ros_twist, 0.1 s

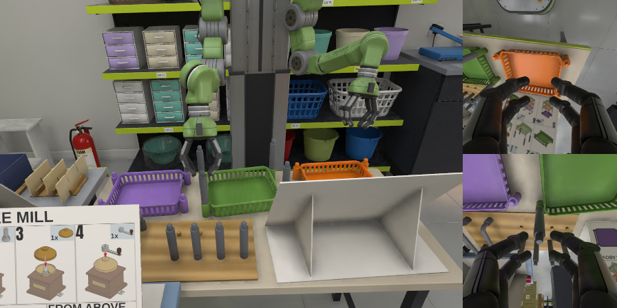R 554 -246 164, 34 -1 -94, -1 100 -1, 34, tips 18 -26 146, 18 24 146, -18 23 146, -18 -23 146. L 357 270 194, 29 -19 -94, 0 98 -19, 34, tips 18 25 147, 18 -25 147, -18 -25 147, -18 25 147. Base. Camera 1258 -190 613, -87 3 -50, 5 100 -3

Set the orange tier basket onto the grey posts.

right_twist: {linear: {x: -0.060, y: 0.083, z: 0.107}, angular: {x: 0.19, y: 0.05, z: 0.00}}
right_gripper: {position: 0.034}
right_thumb: {thumb_x: 0.000, thumb_y: 0.000, thumb_z: 0.000}
right_index: {index_x: 0.000, index_y: 0.000, index_z: 0.000}
right_middle: {middle_x: 0.000, middle_y: 0.015, middle_z: 0.007}
right_ring: {ring_x: 0.000, ring_y: -0.009, ring_z: 0.005}
left_twist: {linear: {x: 0.000, y: 0.000, z: 0.000}, angular: {x: 0.00, y: 0.00, z: 0.00}}
left_gripper: {position: 0.035}
left_thumb: {thumb_x: 0.000, thumb_y: 0.000, thumb_z: 0.000}
left_index: {index_x: 0.000, index_y: 0.000, index_z: 0.000}
left_middle: {middle_x: 0.000, middle_y: 0.000, middle_z: 0.000}
left_ring: {ring_x: 0.000, ring_y: 0.000, ring_z: 0.000}
cmd_vel: {linear: {x: 0.000, y: 0.000}, angular: {z: 0.00}}
